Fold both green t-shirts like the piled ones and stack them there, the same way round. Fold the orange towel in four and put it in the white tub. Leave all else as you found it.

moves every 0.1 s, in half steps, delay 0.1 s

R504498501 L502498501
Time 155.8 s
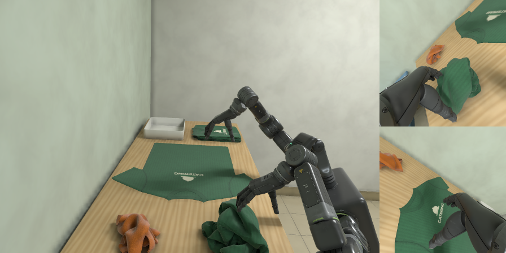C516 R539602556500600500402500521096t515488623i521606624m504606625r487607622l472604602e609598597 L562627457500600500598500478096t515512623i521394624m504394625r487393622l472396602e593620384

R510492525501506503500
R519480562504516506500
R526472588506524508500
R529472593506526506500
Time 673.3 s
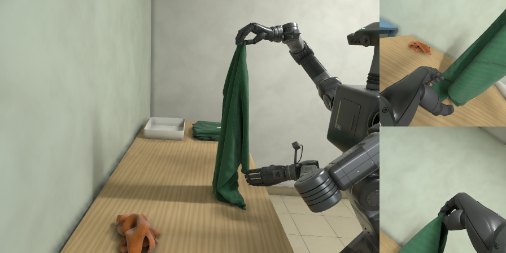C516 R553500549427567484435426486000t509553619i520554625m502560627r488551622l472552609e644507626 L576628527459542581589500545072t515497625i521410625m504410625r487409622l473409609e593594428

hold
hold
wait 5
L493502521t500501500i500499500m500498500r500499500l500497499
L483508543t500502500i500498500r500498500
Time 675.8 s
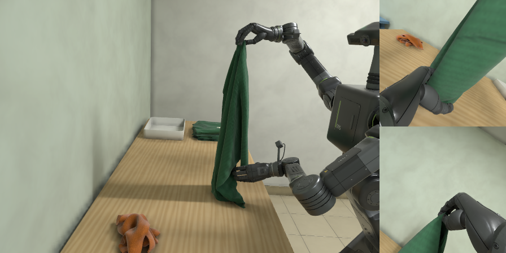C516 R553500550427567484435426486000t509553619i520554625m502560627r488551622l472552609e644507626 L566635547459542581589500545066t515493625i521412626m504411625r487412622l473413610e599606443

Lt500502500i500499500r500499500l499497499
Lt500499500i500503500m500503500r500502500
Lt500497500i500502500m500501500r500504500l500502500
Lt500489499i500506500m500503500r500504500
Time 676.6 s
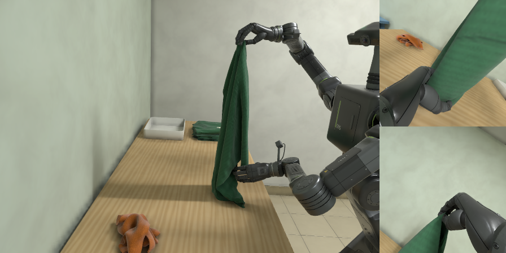C516 R553500550427567484435426486000t509553619i520554625m502560627r488551622l472552609e644507626 L566635547459542581589500545052t515485625i521419625m504416625r487419622l473417610e599606443

Lt500500499i500501500r500503500l500503500
Lt500490499i500506500m500502500r500504500l500505500
Lt500499500i500502500r500502500l500500499
Lt500499500i500503500m499505500r500502500l500501500
Lt500497500i500503500m500502500r500503500l500503500
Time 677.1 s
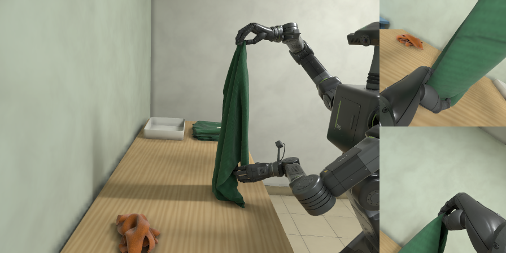C516 R553500550427567484435426486000t509553619i520554625m502560627r488551622l472552609e644507626 L566635547459542581589500545045t515481624i521423625m505419625r487423622l472420609e599606443

Lt501483497i500510499m500504499r500504500l500505500
Lt502474494i500514497m500505498r500504500l500505500
Lt501480495m500506499r500504500l500504500
Lt500492499i500506499m500505500r500505500l500505500
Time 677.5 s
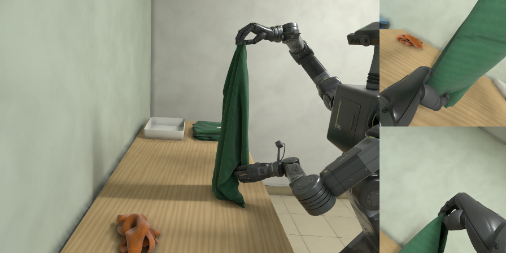C516 R553500550427567484435426486000t509553619i520554625m502560627r488551622l472552609e644507626 L566635547459542581589500545025t516468622i521431624m504424624r488426622l472424609e599606443

Lt499502502i500501501m500504501r500506500l500506500
Lt499507503i500499501r500505500l500505500
Li500500501m500502500r500505500l500505500
Lr500504500l500504500
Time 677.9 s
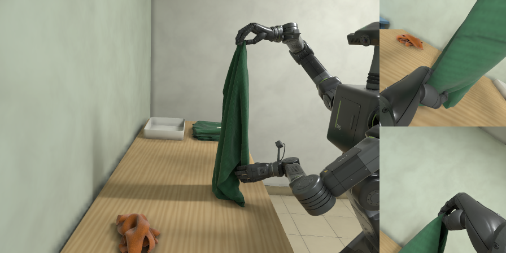C516 R553500550427567484435426486000t509553619i520554625m502560627r488551622l472552609e644507626 L566635547459542581589500545015t516463622i521436624m504430625r488433622l472431609e599606443

Lt500501501m500502500
Lt501493498i500505499m500503499
Lt502484495i499509498m500506499r500501500l500501500
Lt503475489i499514495m500508498r500501500l500502500
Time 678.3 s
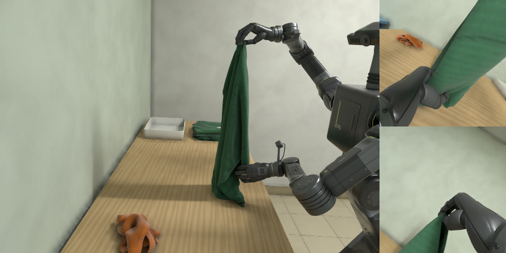C516 R553500550427567484435426486000t509553619i520554625m502560627r488551622l472552609e644507626 L566635547459542581589500545015t515464622i521438624m504431625r488436622l472434609e599606443

Lt503477489i499513495m500508498r500502500
Lt503479489i500515494m500507498r500503500l500503500
Lm500505499r500503500l500503500
Lt503480489i499518493m500505499r500503500l500503500
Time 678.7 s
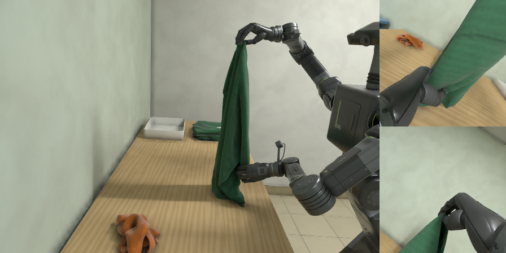C516 R553500550427567484435426486000t509553619i520554625m502560627r488551622l472552609e644507626 L566635547459542581589500545000t516452619i521440624m504440623r488438622l472436609e599606443

Lr500503500l500503500
Lt503480489i498519493m500505499
Li500520492m501505498r500502500l500502500
Li500521492m501506498r500502500
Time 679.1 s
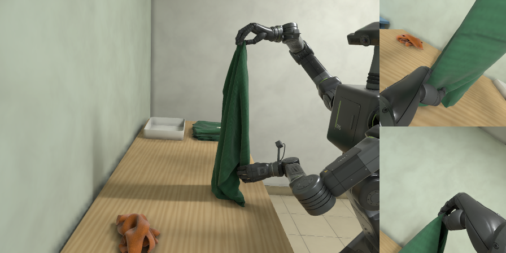C516 R553500550427567484435426486000t509553619i520554625m502560627r488551622l472552609e644507626 L566635547459542581589500545000t515451619i520440625m504441623r488442622l472440609e599606443

Lt504479488r500502500l500502500
Lm500506498
Lt504478487i499521491r500501500
Li499522491m500507497r500501500
Ll501501500
Lt504478487r500501500
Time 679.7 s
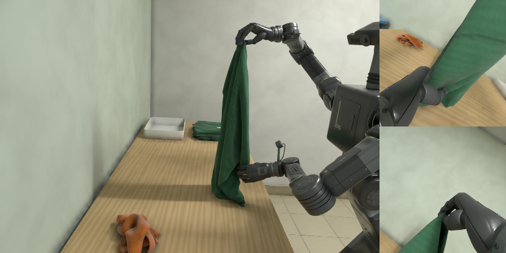C516 R553500550427567484435426486000t509553619i520554625m502560627r488551622l472552609e644507626 L566635547459542581589500545000t515451619i521440625m504442623r488445622l472443609e599606443

Lt505477487
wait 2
Li501523491r500501500l500501500
hold
Lm501507497
Lt506477486i503524490
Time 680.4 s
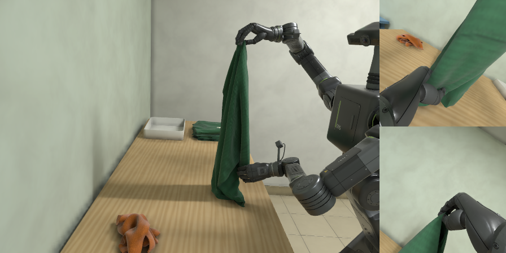C516 R553500550427567484435426486000t509553619i520554625m502560627r488551622l472552609e644507626 L566635547459542581589500545000t513450619i517440626m503443623r488446622l473444609e599606443

hold
hold
Lt504476486
hold
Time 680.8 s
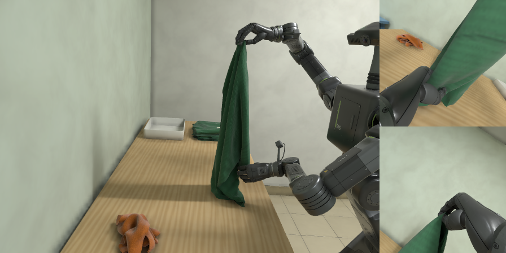C516 R553500550427567484435426486000t509553619i520554625m502560627r488551622l472552609e644507626 L566635547459542581589500545000t516450620i522440626m503443624r488446622l473444609e599606443

hold
Lm501507497r500501500l500501500
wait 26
Li498524490e515516499
L503498499e540542495
L503498499e560558493
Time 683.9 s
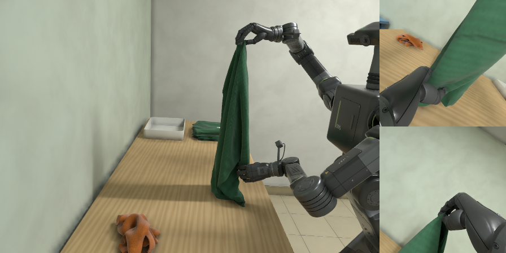C516 R553500550427567484435426486000t509553619i520554625m502560627r488551622l472552609e644507626 L566635547459542581589500545000t516450620i522440626m504443624r488447622l473445609e600607443

Le567560496
Le571556502
Le574552507
Le576548512
